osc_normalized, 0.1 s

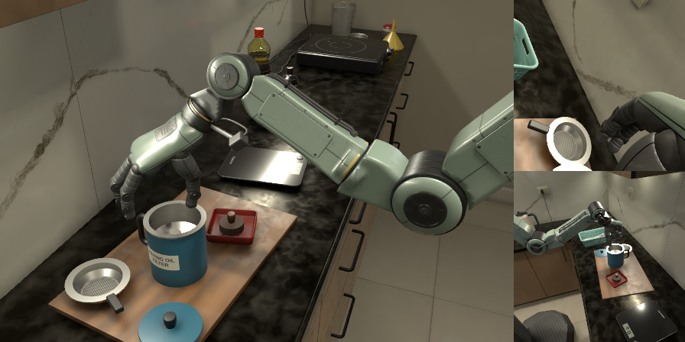R 697 -230 185, 7 -12 -99, 97 24 4, 87, tips 19 5 148, 30 111 150, 8 112 150, -13 48 79. Camera 546 482 680, -2 -86 -52, -100 2 0

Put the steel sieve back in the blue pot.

[0.047, 0.054, -0.003, 0.018, 0.008, 0.056, -0.18, -0.002, 0.021, 0.000, 0.000, -0.022, 0.000, 0.000, -0.023, 0.000, 0.000, 0.000, 0.000]
